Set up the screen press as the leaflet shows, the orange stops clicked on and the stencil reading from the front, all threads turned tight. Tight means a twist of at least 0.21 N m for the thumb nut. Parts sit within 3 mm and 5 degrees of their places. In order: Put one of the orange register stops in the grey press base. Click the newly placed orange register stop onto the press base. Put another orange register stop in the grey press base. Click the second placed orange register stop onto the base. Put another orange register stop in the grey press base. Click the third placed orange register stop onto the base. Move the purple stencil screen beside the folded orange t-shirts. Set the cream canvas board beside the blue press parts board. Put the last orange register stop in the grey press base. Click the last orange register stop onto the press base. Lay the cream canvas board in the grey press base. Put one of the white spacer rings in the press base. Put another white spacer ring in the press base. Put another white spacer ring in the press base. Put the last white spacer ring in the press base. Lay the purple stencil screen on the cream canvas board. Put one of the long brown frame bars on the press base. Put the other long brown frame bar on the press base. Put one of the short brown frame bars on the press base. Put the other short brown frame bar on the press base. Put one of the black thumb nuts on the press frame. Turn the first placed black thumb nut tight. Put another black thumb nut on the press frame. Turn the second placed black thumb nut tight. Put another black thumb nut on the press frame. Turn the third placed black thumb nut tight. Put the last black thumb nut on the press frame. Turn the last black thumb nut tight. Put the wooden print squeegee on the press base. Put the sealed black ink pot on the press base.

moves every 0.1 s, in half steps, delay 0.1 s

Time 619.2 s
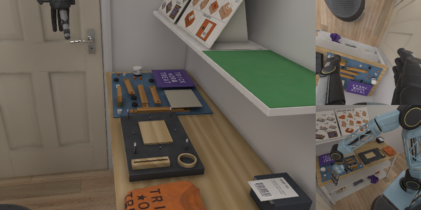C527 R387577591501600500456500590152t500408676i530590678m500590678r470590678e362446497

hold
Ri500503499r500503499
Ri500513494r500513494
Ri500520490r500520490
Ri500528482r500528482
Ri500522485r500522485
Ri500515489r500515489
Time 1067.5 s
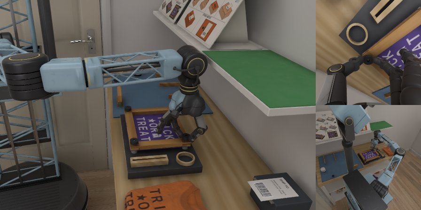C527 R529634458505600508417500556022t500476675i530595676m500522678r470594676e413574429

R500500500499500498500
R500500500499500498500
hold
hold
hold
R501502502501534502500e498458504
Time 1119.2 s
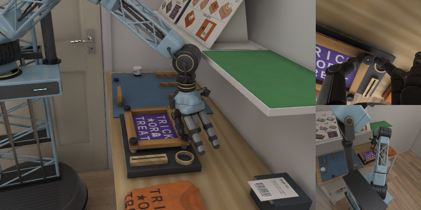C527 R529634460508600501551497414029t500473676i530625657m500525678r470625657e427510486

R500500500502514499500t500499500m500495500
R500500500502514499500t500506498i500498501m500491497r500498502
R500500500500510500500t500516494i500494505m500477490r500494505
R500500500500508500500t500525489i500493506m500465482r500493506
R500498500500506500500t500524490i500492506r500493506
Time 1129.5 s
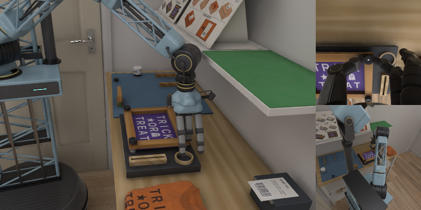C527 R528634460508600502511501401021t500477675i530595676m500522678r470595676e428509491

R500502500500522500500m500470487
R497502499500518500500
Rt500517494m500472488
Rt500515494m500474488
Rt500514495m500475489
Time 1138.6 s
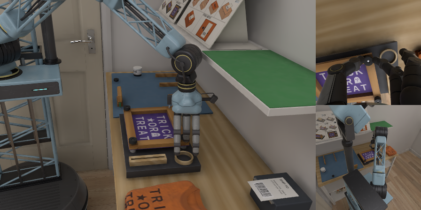C527 R529634460508600501489502401020t500477675i530594676m500521677r470595677e429509493

R491502501501530502500
R491500501503530501500
R498498501500496500500
hold
Rt500514495m500475489
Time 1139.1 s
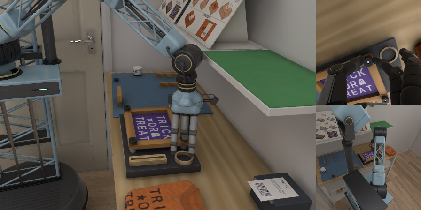C527 R530634460509600501478503402018t500478675i530594676m500520677r470595677e430509495

hold
hold
R496498500500506500500
R497498502500512500500t500513496m500477490
R497498502501512502500
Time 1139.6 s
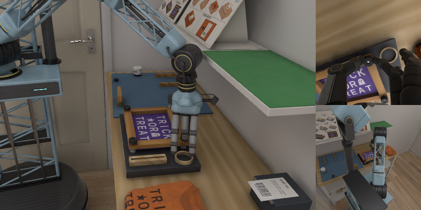C527 R530634460509600501476503403018t500478675i530594676m500520677r470595677e430509495

R497498502501510502500t500512496m500478491
R497500502501510502500
R497500502500508500500t500511496m500479491
Rt500510496m500480491
Rm500481492
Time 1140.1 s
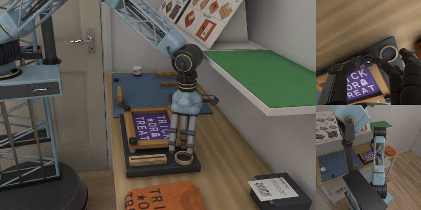C527 R530634459509600501469504405018t500478675i530594676m500520678r470595677e430509496

Rt500510497
Rt500509497
Rt500507498m500485495
R497500502t500503499m500495498
Rt500500499m500501500
R497498502t500499500
Rt500499500
R498498501t500499500m500500499
Rt500497500m500502499
Rt500493500i500510495m500506499r500510495
Rt500493501i500517491m500507500r500517491
Ri500517491r500517490
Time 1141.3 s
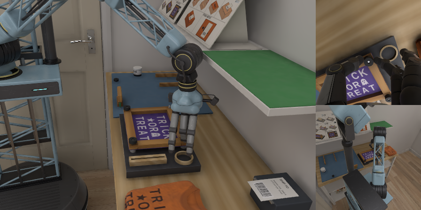C527 R530634460509600501468504405029t500473675i530599674m500526677r470599675e431509496

Ri500516490m500502501r500515490
R498500501500496500500i500516488m500499500r500516487
R492500502498468501500t500502500i500511491m500497500r500511491
R485500502497438502500t500505499i500502498m500492498r500502498
R488500500496426500500t500499500i500503497m500499500r500503497
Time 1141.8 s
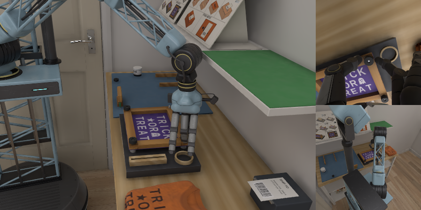C527 R529634460508600501484502401034t500470676i530622659m500528678r470622659e430509495

R496498500496424500500t500499500
R500498500495424499500
R500498500495428499500
R500500500497454499500
R500504500
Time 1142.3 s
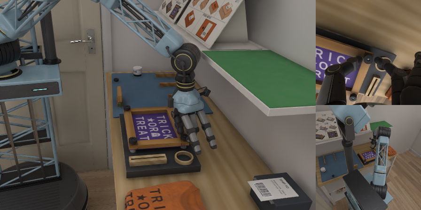C527 R528634460508600501550497413033t500471675i530624657m500527678r470624657e427509488

hold
hold
hold
Rt500503500m500497500
R503500501t500504500m500496500
R502498499500506500500m500496500
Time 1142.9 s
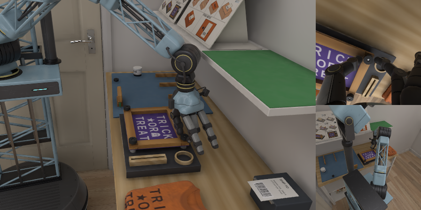C527 R528634460507600501552497414031t500472675i530624657m500526678r470624657e427509487

R500500500500512500500t500504500m500496500
R498500501500512500500t500499500m500496500
R500500500500510500500t500504499i500500501m500493498r500499501
R500500500500510500500t500515494i500495504m500476490r500496504
R498500501500508500500t500526489i500493506m500462480r500493506
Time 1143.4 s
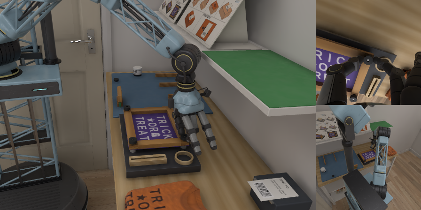C527 R529634460507600501544497410024t500474675i530624657m500522678r470624657e427509488

R498498501t500527488i500492506m500461479r500492506
Ri500492506m500461480r500492506
Rt500525490i500492506r500492506
Rt500524490i500492505m500462481r500492505
Ri500492505m500463481r500492505
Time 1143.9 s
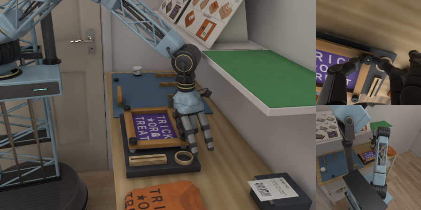C527 R528634460507600501541497409021t500477675i530613666m500521677r470613666e427509489

Rt500523490i500492505m500464482r500492505
Ri500492505r500492505
R498496501t500522491i500492505m500464483r500492505
Ri500491504r500491504
hold
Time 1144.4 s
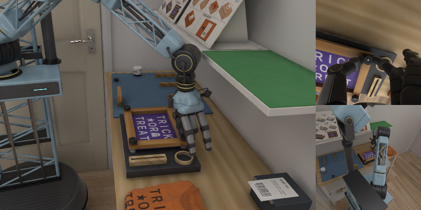C527 R528634460507600501541497409021t500477675i530601673m500521677r470601673e427509489

Ri500495502m500465483r500495502
hold
R498496501503506501500
R498496501503518501500t500521492m500466484
R498498501503526501500
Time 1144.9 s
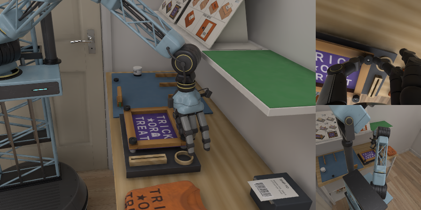C527 R528634460507600501538498408021t500477675i530595676m500521677r470595676e427509489

R498498501503530501500m500467484
R497498499503530501500t500520492m500467485
R497498499502530499500
R500500500500498500500t500519492m500468485
R500500500
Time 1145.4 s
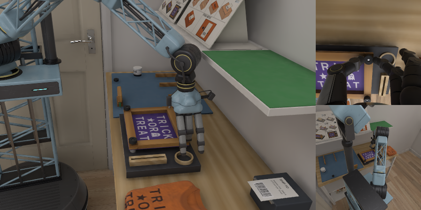C527 R528634460508600502516500401021t500477675i530595676m500522678r470595676e428509491

hold
hold
hold
R500498500500516500500
R503498501503528501500
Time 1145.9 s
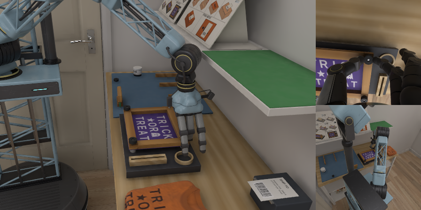C527 R528634460507600502521500402021t500477675i530595676m500522677r470595676e428509490

R503500501503530501500
R500500500502526499500t500518493m500469486
R500500500500522500500
R498500501501518502500
Rm500469485
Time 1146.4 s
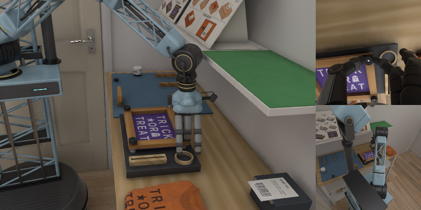C527 R529634460508600502499502400020t500478674i530595676m500521677r470595676e429509493

R494500501500504500500m500469486
Rt500515494m500470486
Rm500471487
R496502500498502501500
R496502500501514502500
R497500502501526502500
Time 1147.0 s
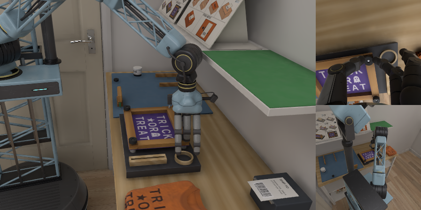C527 R529634460508600502495502400019t500479674i530595676m500521677r470595676e429509493

R497500502501528502500
R495502503501526502500
R495502503501522502500t500513495m500472487
R493502504501516502500t500512496m500472488
R493502504501510502500m500473488
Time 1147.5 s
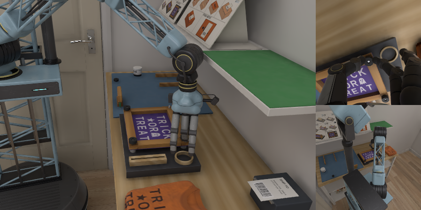C527 R530634460508600502474504404017t500480674i530595676m500521677r470595676e431510495

hold
Rt500511496
hold
Rt500508497m500480492
Rt500503499m500493498
R493502504t500499500m500501500
hold
Rt500499500
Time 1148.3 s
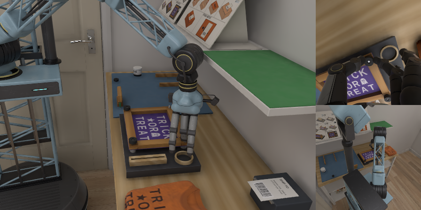C527 R530634460508600502470504405020t500480674i530595676m500523678r470595676e431510496

R497500502t500498500m500499499
Rt500496500m500500499
Rt500492501i500510495m500503499r500510495
Rt500492501i500517491m500503499r500517491
Rt500494502i500517491m500503500r500517491
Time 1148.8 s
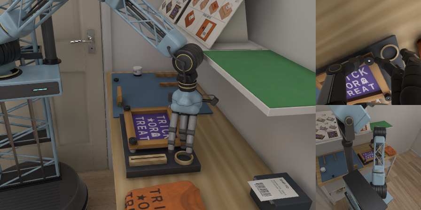C527 R529634460507600502470504405029t500475674i530599674m500527678r470599674e431510496

Rt500496501i500516489r500516489
Ri500514490m500501501r500514490
Ri500511491r500511491
Ri500507494r500507494
R499500498i500502498m500499500r500502498
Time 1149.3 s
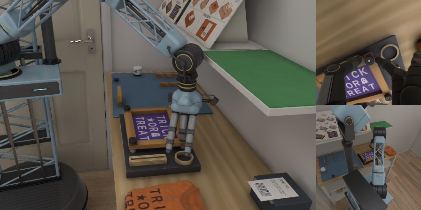C527 R529634460507600502470504405036t500470675i530622659m500530678r470623659e431510496

Ri500505496
Ri500505496r500503497
Rt500499501i500504496r500505496
Ri500501499
R500492500t500497501i500501499m500502500
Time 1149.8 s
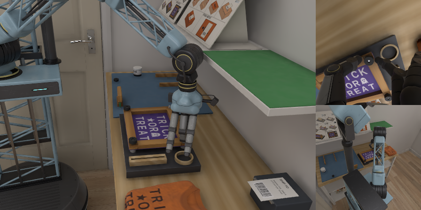C527 R529634460507600502470504405036t500469676i530623658m500529678r470621661e431510496

R501478502t500498500i500503497
R495462512499494498500
R486448531497482499500
R470452562497464499500
R452474596496446500500
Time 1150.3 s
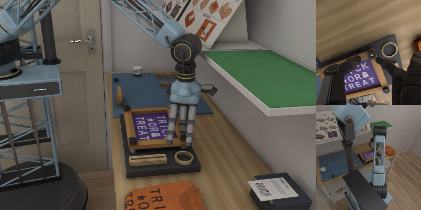C527 R527625465508600501479503402040t500467676i530622659m500531678r470623658e427505498

R442496614495434499500
R442506621495432499500
R440510619496432500500
R440510619496432500500
R440510619496432500500
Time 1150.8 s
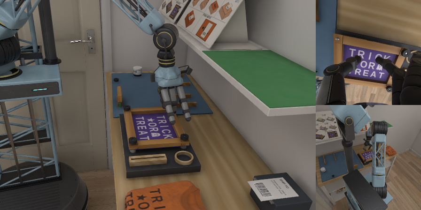C527 R512625495508600501539497408040t500467676i530622659m500531678r470623658e415490507

R439510620496432500500
R440510619496432500500
R442510621495432499500
R440510619495432499500
R440510619494432501500
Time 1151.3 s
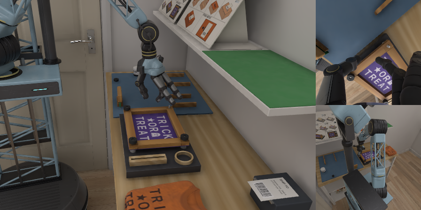C527 R495629527510600500587492451041t500467676i530622659m500531678r470623658e406482515

R442510618494432501500
R440510619496432500500
R440510619496434500500
R440510619494434501500
R442510621493432500500
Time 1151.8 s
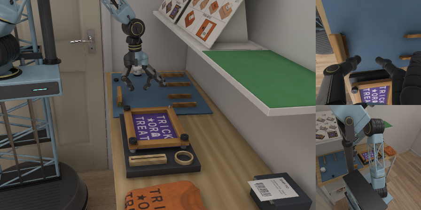C527 R479631559510600499599490513041t500467676i530622659m500531678r470623658e402479524

R440510619493432500500
R440510619496432500500
R440512619494432501500
R442512618494432501500
R440510619494432501500
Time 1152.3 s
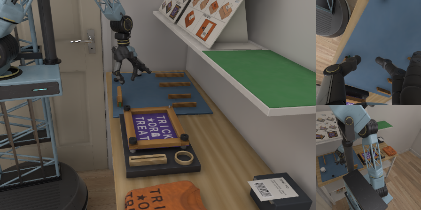C527 R463635591511599499571494571041t500467676i530622659m500531678r470623658e402479536

R443510615494434501500
R445510612495438499500
R450510600496446500500
R459508580496454500500
R471510557498466501500
